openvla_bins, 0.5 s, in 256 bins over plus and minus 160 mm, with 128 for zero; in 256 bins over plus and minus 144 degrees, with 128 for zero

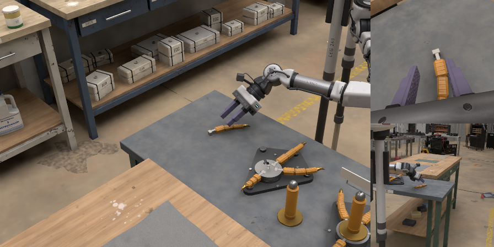R 146 -17 1662, -72 68 13, -35 -53 77, 42. Base. Camera 1875, -6 -81 -58

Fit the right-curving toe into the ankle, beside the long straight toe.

123 130 138 128 128 128 96 128 128 128
